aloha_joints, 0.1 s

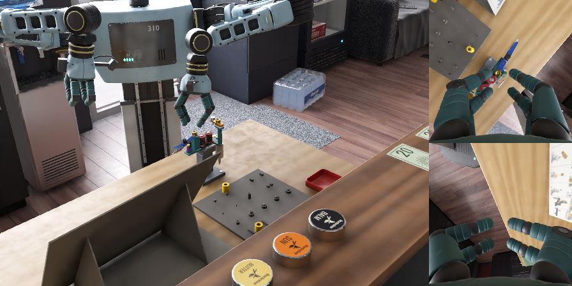R joints 117 41 -96 108 -75 104 -130, 429 -172 1120, 5 -20 -98, 96 26 0, 18, tips 19 -17 109, 19 17 109, -19 17 109, -19 -17 109. L joints 121 54 -114 141 -88 69 -24, 350 123 1012, 19 -13 -97, -33 -94 6, 26, tips 19 21 131, 19 -21 131, -19 -21 131, -19 21 131. Torso joints 713. Base. Camera 1593 21 1639, -86 11 -49, 14 99 -3
[2.104, 0.946, -1.982, 2.455, -1.537, 1.203, -0.427, 0.23, 0.019, 0.021, 0.131, 0.019, -0.021, 0.131, -0.019, -0.021, 0.131, -0.019, 0.021, 0.131, 2.036, 0.722, -1.672, 1.891, -1.309, 1.821, -2.262, 0.16, 0.019, -0.017, 0.109, 0.019, 0.017, 0.109, -0.019, 0.017, 0.109, -0.019, -0.017, 0.109, 0.713, 0.000, 0.000, 0.000]

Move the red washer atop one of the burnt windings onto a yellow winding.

[2.082, 1.093, -2.002, 2.478, -1.563, 1.123, -1.013, 0.23, 0.019, 0.022, 0.131, 0.019, -0.021, 0.131, -0.019, -0.022, 0.131, -0.019, 0.021, 0.131, 2.036, 0.722, -1.673, 1.891, -1.310, 1.821, -2.262, 0.16, 0.019, -0.017, 0.109, 0.019, 0.017, 0.109, -0.019, 0.018, 0.109, -0.019, -0.017, 0.109, 0.713, 0.000, 0.000, 0.000]
